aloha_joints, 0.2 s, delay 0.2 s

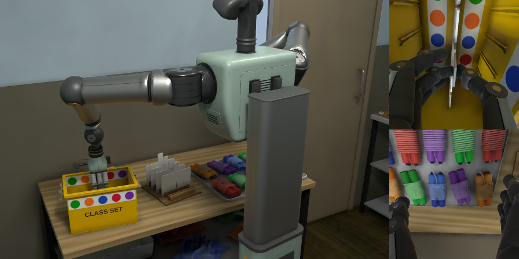R joints 119 52 -141 115 -58 5 56, 460 -332 276, 0 0 -100, 0 100 0, 126, tips 0 -75 145, 23 74 147, 0 74 147, -23 74 147. L joints 89 53 -123 90 -54 -1 -68, 507 373 148, 1 -2 -100, 96 -27 1, 0, tips 0 9 145, 23 -17 146, 0 -7 142, -23 -17 146. Torso joints 928. Base. Camera -979 905 963, 78 -53 -35, -56 -83 -1
[1.545, 0.921, -2.154, 1.573, -0.946, -0.009, -1.193, 0.00, 0.000, 0.009, 0.145, 0.023, -0.017, 0.146, 0.000, -0.007, 0.142, -0.023, -0.017, 0.146, 2.081, 0.915, -2.467, 2.000, -1.016, 0.087, 0.971, 1.00, 0.000, -0.075, 0.145, 0.023, 0.074, 0.147, 0.000, 0.074, 0.147, -0.023, 0.074, 0.147, 0.928, 0.000, 0.000, 0.000]

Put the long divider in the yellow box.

[1.611, 0.959, -2.134, 1.638, -1.021, -0.003, -1.170, 0.00, 0.000, 0.009, 0.145, 0.023, -0.020, 0.146, 0.000, -0.009, 0.143, -0.023, -0.020, 0.146, 2.084, 0.919, -2.468, 2.005, -1.017, 0.085, 0.972, 1.00, 0.000, -0.075, 0.145, 0.023, 0.074, 0.147, 0.000, 0.074, 0.147, -0.023, 0.074, 0.147, 0.928, 0.000, 0.000, 0.000]
